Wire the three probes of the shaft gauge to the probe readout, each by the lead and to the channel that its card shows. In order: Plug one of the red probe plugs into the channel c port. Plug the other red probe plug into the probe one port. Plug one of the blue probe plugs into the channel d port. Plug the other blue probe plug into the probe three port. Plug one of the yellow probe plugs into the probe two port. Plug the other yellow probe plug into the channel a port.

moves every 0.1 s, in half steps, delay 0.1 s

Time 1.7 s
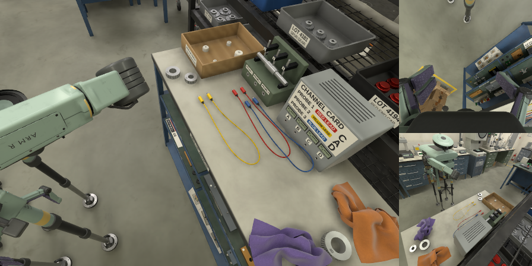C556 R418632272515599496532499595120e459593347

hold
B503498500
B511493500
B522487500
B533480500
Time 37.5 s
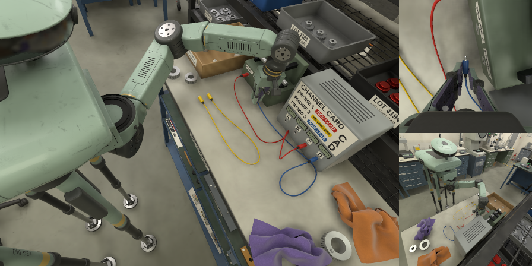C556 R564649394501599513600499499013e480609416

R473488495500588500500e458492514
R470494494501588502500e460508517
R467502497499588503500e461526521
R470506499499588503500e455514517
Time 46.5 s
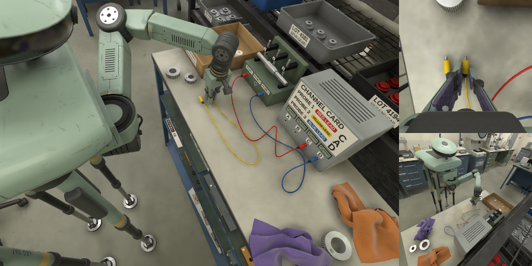C556 R521659399495599511590500544013e438601419

R518452504500536500500
R530452506500560500500
R539468507500572500500
R544484509500574500500
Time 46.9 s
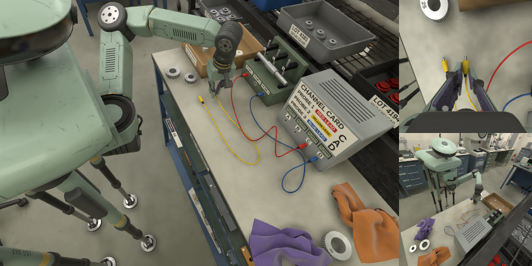C556 R524650400498599512598500521013e440600419

R546496508500576500500
R544502509500576500500
R542506510500576500500
R543506512502576499500
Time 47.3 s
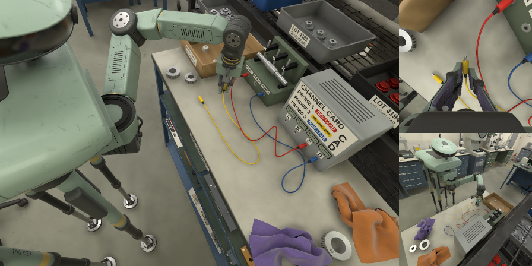C556 R534648402504599511594500467013e447607422

R547506517501578497500
R549508518499576498500e527514503
R556510524500568500500e530492495
R559508527502556499500
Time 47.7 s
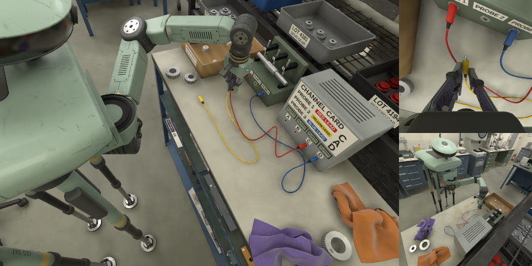C556 R543649405509599507563499422013e453613424

R552504523502534499500
R538502516
R521500509
hold
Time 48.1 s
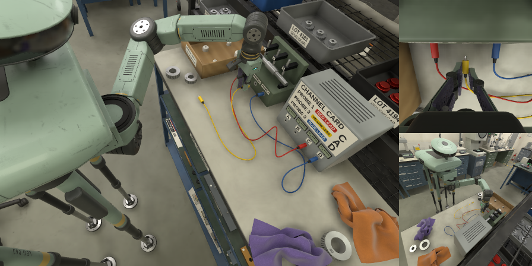C556 R554650410510599505540500408013e461612423

R500500500499500498500
hold
hold
hold
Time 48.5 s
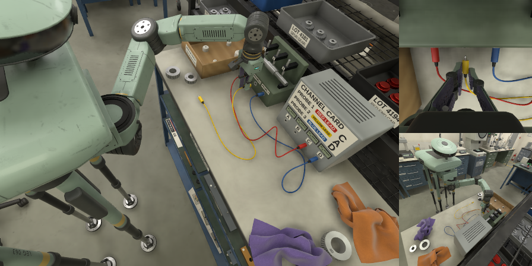C556 R555651410511599505540500409013e462612423

R508500504
R515498507501500502500
R517498506
R515500505
R513500506
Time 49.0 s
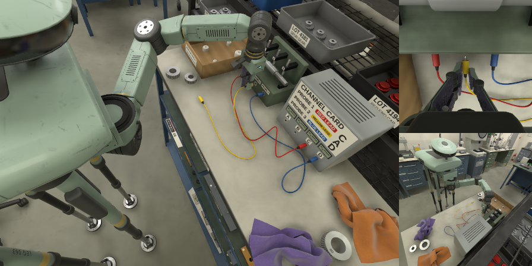C556 R558650411510599505540500408013e465612422

R513500506
R512500504
R515500505
R515500507501500497500
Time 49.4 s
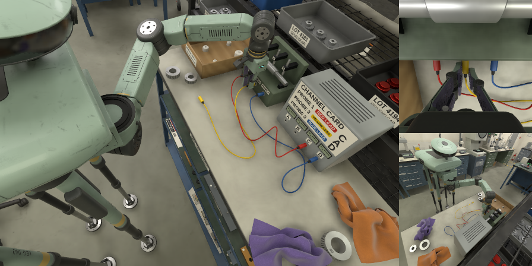C556 R559650412510599505541500409013e467612422

R517500506
R517500506
R514500503
R515500505
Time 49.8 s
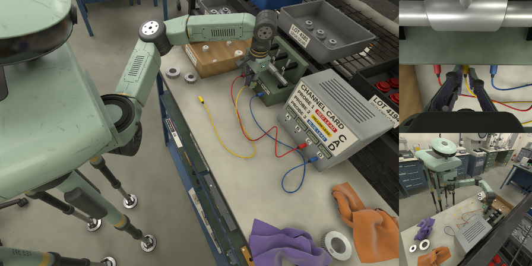C556 R561650413509599505541501409013e469612421

hold
hold
R505500502501500497500
R497500499502500499500
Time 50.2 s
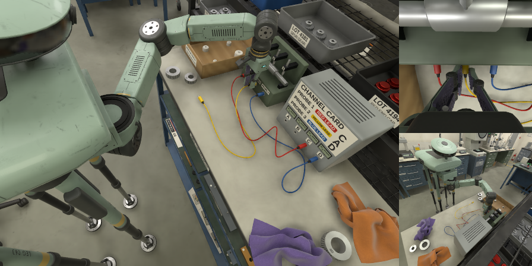C556 R561650413508600505541501409013e469612421

hold
R497500499
hold
R497500499499500503500
hold
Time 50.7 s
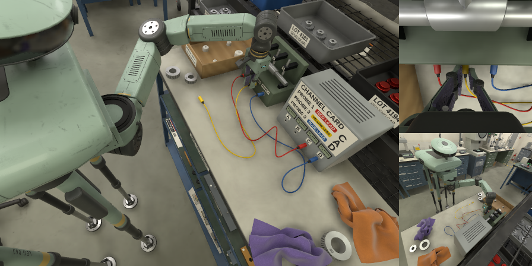C556 R561650413509599505541501409013e468612421

R497500499
R497500499500500500514
R500500500
R497498499
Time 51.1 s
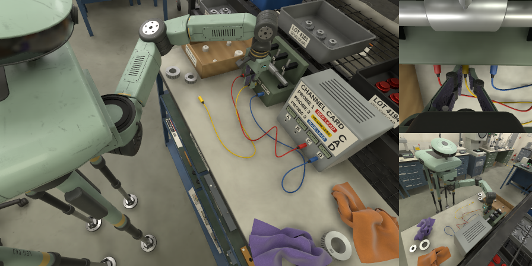C556 R561650413509599505541501409014e468612421

R485486495
R467470487502496499500
R447456477507478489500
R431450470511458477500
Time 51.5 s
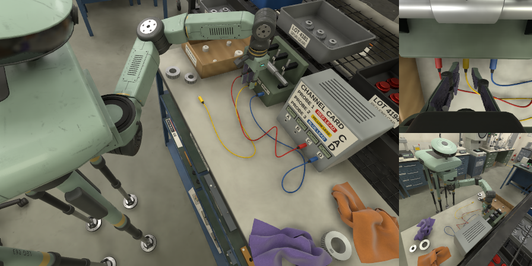C556 R556646411509599506543502410027e462608421

R427456470513448465500
R432468472512444459500
R434478473505442457500
R433484474497440458500
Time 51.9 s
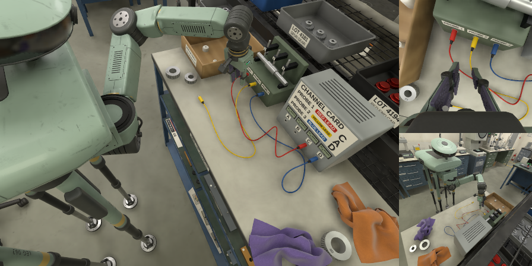C556 R542638405529593523573494432027e439604421

R429488475487432466500
R428494474475426479500
R433500476469428497500
R441508479466434511500
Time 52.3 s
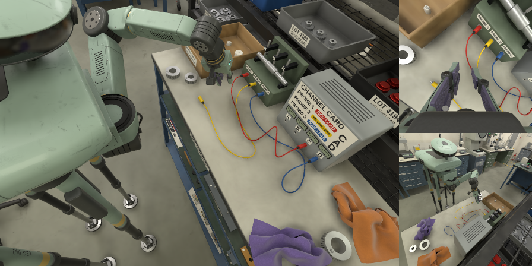C556 R527636399535589530593472476027e425601417

R449516485468438523500
R455524487470442528500
R462538489473446531500e531490503
R467548491478452527500e536516516
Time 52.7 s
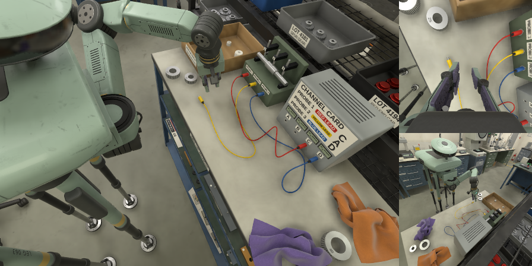C556 R517639396513597521597483518027e426596415

R479548495488466519500e523518515
R487540499493480511500
R495522498
R497508499500498500500
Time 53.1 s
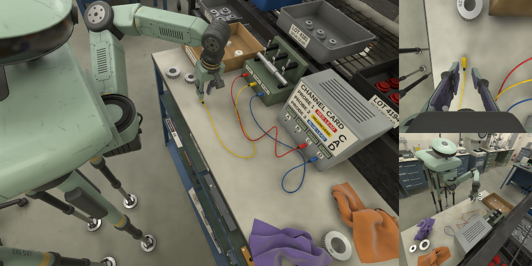C556 R512649395494599511590501544027e431599417

R500502500
hold
hold
R499516498
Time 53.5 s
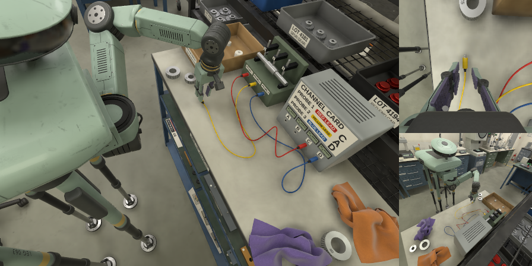C556 R512650395494599511590500544027e431599417

R499530498
R499534498
R500530500
R500524500
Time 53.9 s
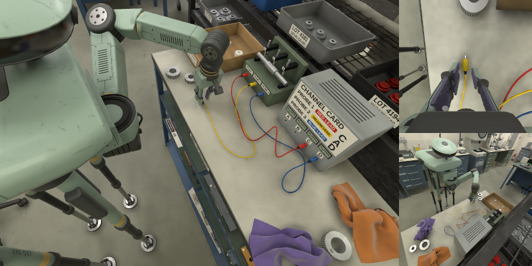C556 R512655395494599511590500544027e431601418

R500516500
R500508500
R500504500500500500473
hold
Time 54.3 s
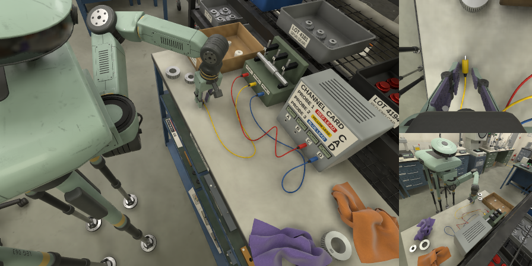C556 R512659395494599511590500544027e431603419

hold
hold
hold
hold
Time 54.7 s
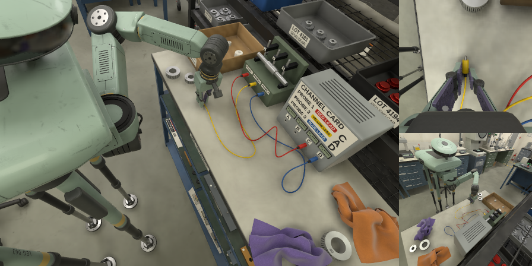C556 R512659395494599511590500544013e431603419

hold
hold
R500496500
R503480497500504500500
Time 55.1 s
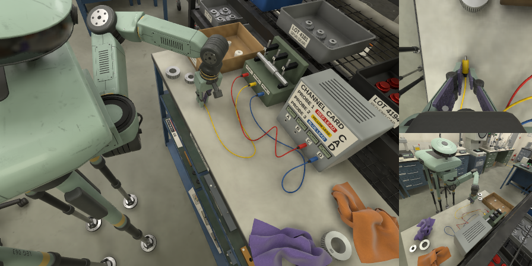C556 R512659395494599511590500544013e431603419

R512458493500508500500
R533432479500526500500
R553416465503546501500
R572422452504562500500
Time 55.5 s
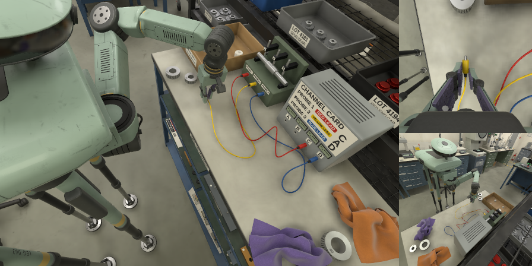C556 R518645391497599512596500527013e438598418

R586438444504572500500
R595454439504580500500
R594468437504582499500
R592478438505582496500
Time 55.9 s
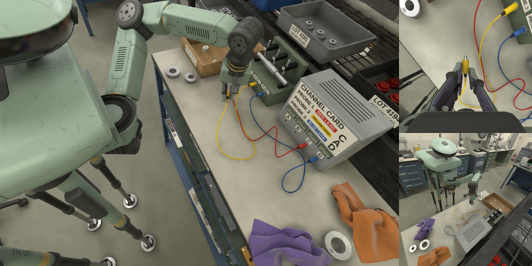C556 R537635379504599515596501472013e461596416

R595482439505582496500
R602488436503582497500
R606496437502580495500
R604518446502570495500
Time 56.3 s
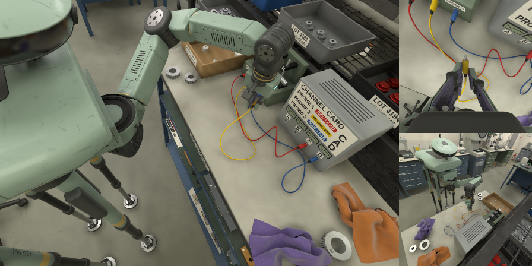C556 R555632367512598513570501428013e477598413

R595542462502556495500
R576570486500534496500
R553588506499516496500
R531574514
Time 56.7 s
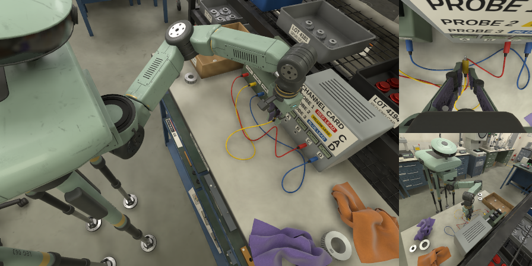C556 R574645361518598508541500409013e493608409

R517548511
R508524505
R503510503
R501502502
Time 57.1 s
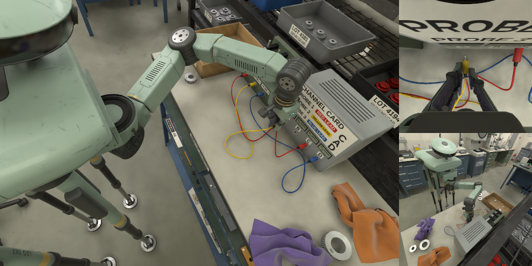C556 R576651362519598508541500409013e494611410

hold
hold
R497500503502500499500
R496500508
R504500509
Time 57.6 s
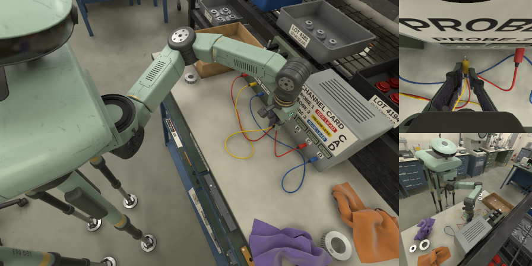C556 R576651363520598509541500409013e493611411

R512500508500498500500
R515500505
R513500506
R513500506
